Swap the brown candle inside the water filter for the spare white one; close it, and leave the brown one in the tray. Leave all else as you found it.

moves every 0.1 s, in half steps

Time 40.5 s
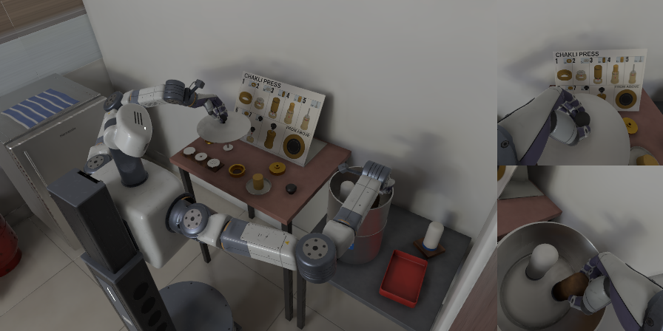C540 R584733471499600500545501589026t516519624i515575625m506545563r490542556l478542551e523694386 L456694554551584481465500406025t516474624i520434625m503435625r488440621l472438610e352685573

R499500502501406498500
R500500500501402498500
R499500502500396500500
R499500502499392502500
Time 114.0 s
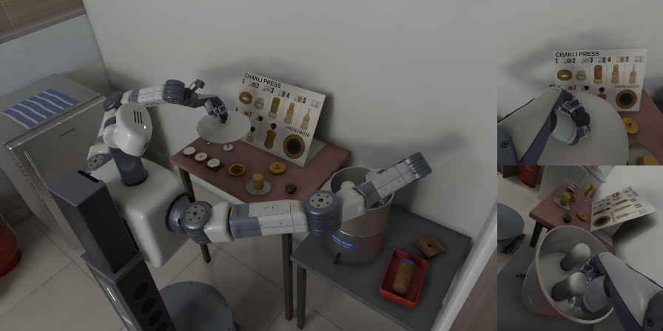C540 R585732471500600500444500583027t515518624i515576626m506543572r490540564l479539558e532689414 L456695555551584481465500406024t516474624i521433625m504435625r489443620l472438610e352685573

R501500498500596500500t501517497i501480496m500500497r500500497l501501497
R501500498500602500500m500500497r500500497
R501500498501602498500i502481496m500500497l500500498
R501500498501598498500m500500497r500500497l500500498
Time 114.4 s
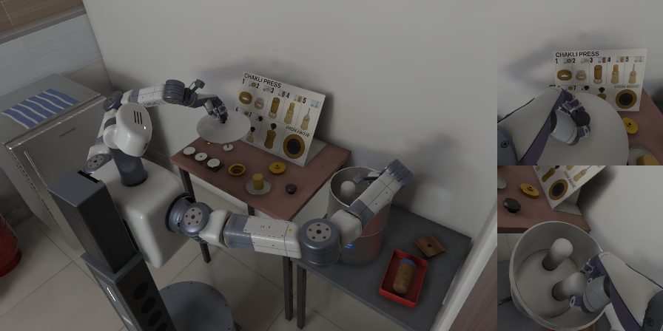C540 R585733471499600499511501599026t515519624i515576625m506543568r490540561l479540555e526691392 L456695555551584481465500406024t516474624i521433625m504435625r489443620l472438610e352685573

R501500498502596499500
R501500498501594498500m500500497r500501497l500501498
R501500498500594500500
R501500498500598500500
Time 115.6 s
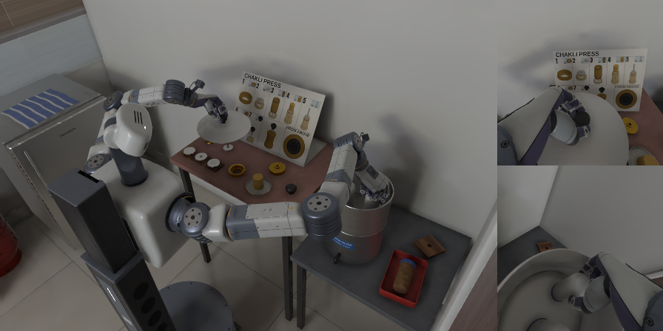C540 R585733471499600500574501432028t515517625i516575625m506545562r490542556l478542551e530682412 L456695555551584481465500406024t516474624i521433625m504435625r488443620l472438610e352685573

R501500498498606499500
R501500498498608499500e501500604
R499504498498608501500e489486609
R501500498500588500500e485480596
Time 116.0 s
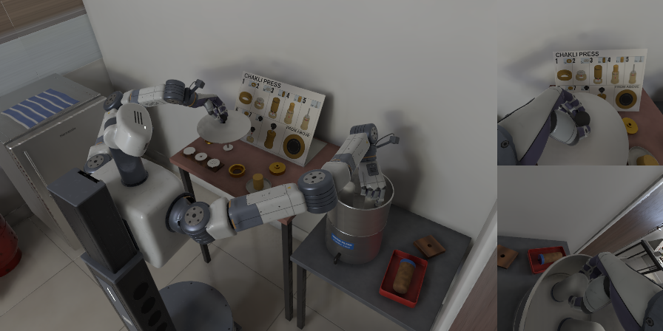C540 R585733470499600500505500400028t515517625i516574625m506545562r490542556l478542551e530680434 L456694555551584481465500406024t516474624i521433625m504435625r488443620l472438610e352685573

R500498500501546498500
Rt502519496
hold
hold
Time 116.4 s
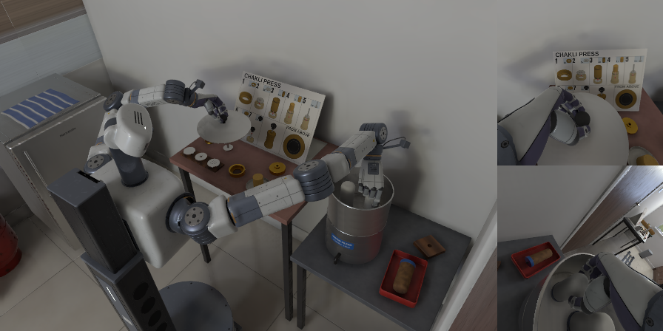C540 R585733470500600500484500401028t515517624i516574625m506545562r490542556l478542551e529679440 L456694554551584481465500406024t516474624i521433625m504435625r488443620l472438610e352685573

R500500500498496499500t501510499i500491499
R501500498500490500500t500501500i500499500
R501500498500474500500t499498500i500502500
R501500498500452500500t500496500i501503500
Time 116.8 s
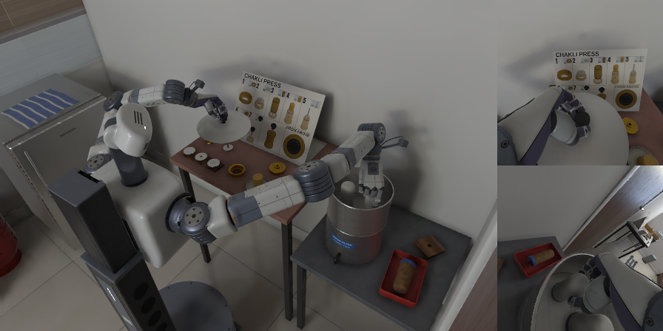C540 R585733470500600500493500400030t515516625i515576626m506545562r490542556l478542551e529678438 L456695555551584481465500406024t516474624i521433625m504435625r488443620l472438610e352685573

R501500498500426500500t499494500i500506500m500499502r500499502l500499501e502472436
R500500500500408500500t500495500i500506500m500499507r500499504 Lt502475492
R498500499500398500500t500497500m500499508r500499503l501498505e502500401
R498500499500396500500m500499507r500499506l500500504e502526392
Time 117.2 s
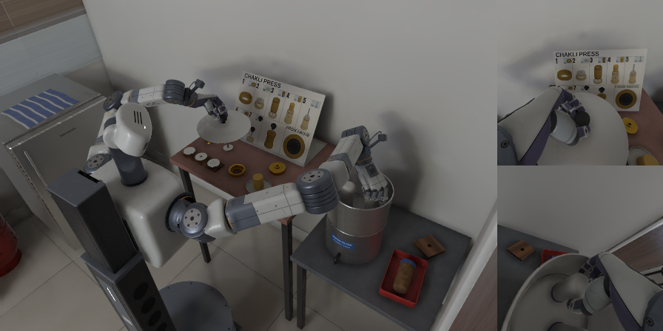C540 R585733470500600500553500415038t515510625i516582626m506544568r490541559l478540553e529675421 L456695555551584481465500406024t515474624i521433625m504435626r488443620l472438610e352685573

R500500500502396501500i499500500m500500505l500499503e500542394
R500500500502396501500t500501500r500499505l500500502e493554394
R501498498500398500500t500501500m500500502r500500502
R501500498500398500500r500500502l501500502
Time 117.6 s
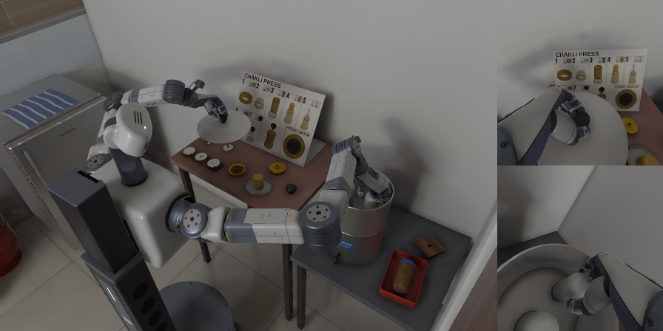C540 R585733470500600500596500474038t515511625i515583626m506544573r490540565l478540557e528684400 L456695554551584481465500406024t515474624i521433625m504435626r488443620l472438610e352685573

R500500500500396500500
R498502499502396501500
R498500499502400501500l500500501
R501500498502402501500
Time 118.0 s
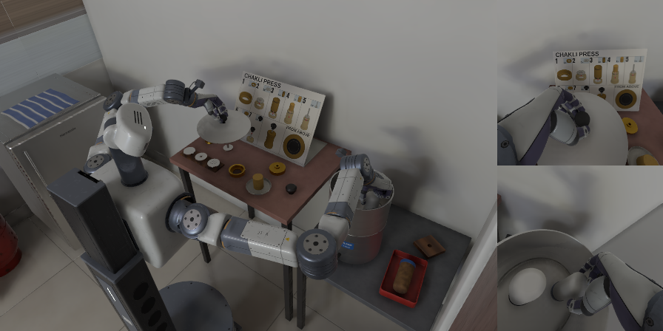C540 R585733470500600499589500546037t515511625i515583626m506543574r490540566l479539559e524692386 L456694554551584481465500406024t515474624i521433625m504435626r488443620l472438610e352685573

R502502499502406501500
R502502501501408502500
R500500500499410502500e510486524
R500500500500408500500
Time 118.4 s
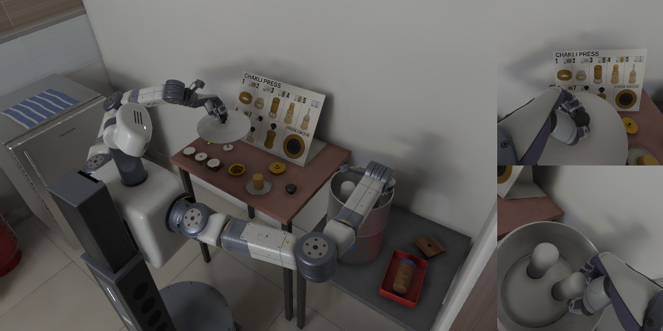C540 R585733470499600499541501591037t515511625i515583626m506543574r490540566l479539559e524693387 L456694554551584481465500406024t515474624i521433625m504435626r488443620l472438610e352685573

R500498500502406501500
R500502500502402501500e527472579
R499500502502410501500
R499498502502446499500
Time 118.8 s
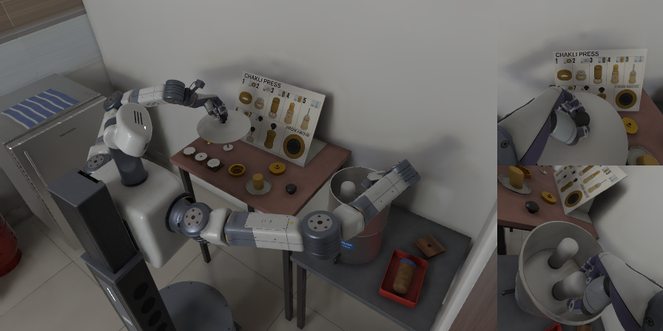C540 R585733470499600500475500597037t515511625i515583626m506543574r490540566l479539559e529688401 L456695554551584481465500406024t515474624i521433625m504435626r488443620l472438610e352685573

hold
hold
R501498498 Lt504475492m500508497
Rt500504500i500495500
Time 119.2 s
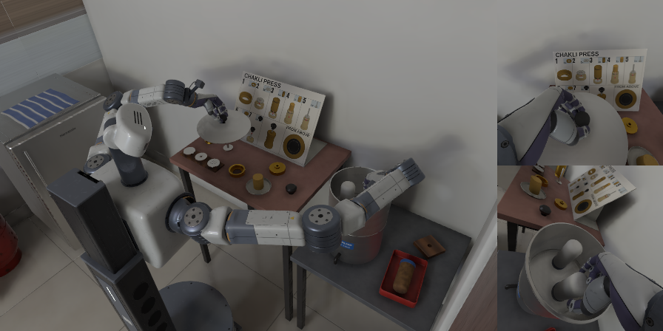C540 R585733470500600500468499595037t515511625i515583626m506543574r490540566l479539559e529688404 L456694554551584481465500406024t515474624i521433625m504435626r488443620l472438610e352685573

hold
R500500500498502499500t500504500i500495500
R500500500498504499500t500504500i500495500
R500500500500506500500t500504500i500499500
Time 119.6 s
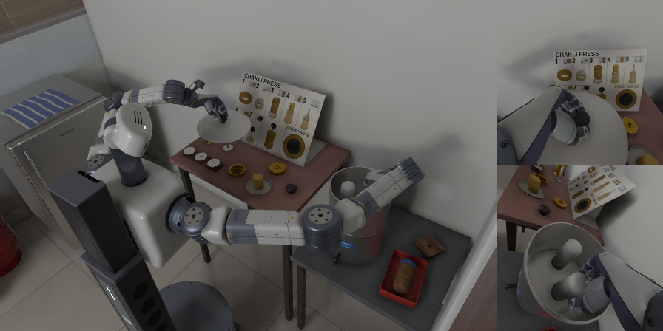C540 R585733471500600500469500595030t515515625i515577626m506543574r490540566l479539559e529687403 L456695554551584481465500406024t515474624i521433625m504435626r488443620l472438610e352685573

R501500498500508500500t500504500
R501500498500516500500t500501500i500497500
R501500498500532500500t501510498i502486498m500500499r500500498l500500499
R500500500500552500500t502519496i503477495m500500497r500500497l500500497
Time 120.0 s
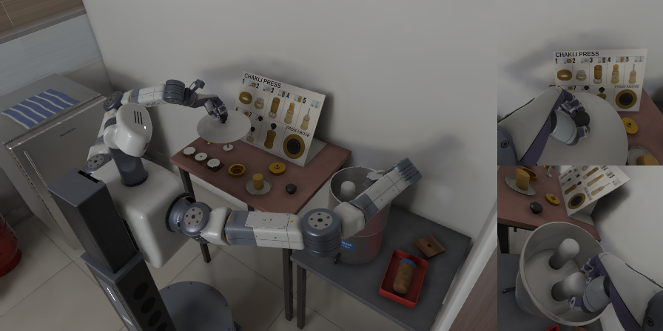C540 R585733471500600499481501598028t515518624i515577626m506543574r490540566l478539559e528688399 L456695555551584481465500406024t515474624i521433625m504435626r488443620l472438610e352685573

R501502498500574500500t502525494i503472493l501500497
R499500498500590500500m500500497r500500497
R499500498501594498500t502525494i503473493m500500497r500500497l501501498
R501500498501594498500m500500497l500501498
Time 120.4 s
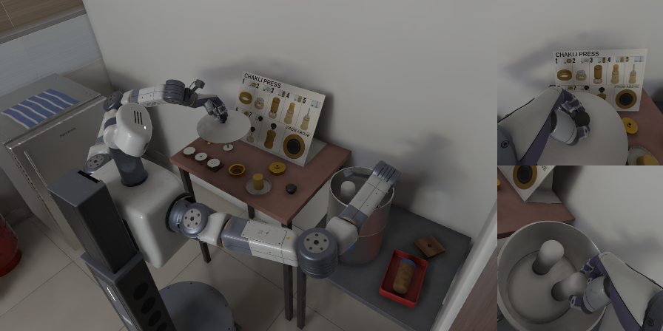C540 R585733471500600499540501592026t515519624i515575625m506543570r490540562l479540556e524692387 L456695555551584481465500406024t515474624i521433625m504435626r488443620l472438610e352685573

R501500498500592500500m500500497r500500497l500500498
R501500498500592500500t503525494m500500497l500500498
R500500500500596500500m500500497r500501497l500501498
R500500500500602500500
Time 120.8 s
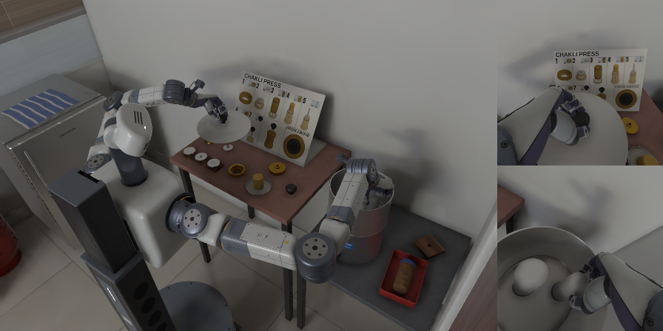C540 R585733470500600500588501547026t515519624i516575626m506543566r490540559l479541553e524693386 L456695555551584481465500406024t515474624i521433625m504435626r488443620l472438610e352685573

R500500500500608500500m500501498r500501498l500501498e521464556
R500500500500598500500
R500500500500588500500
R500500500500576500500m500501499r499501499
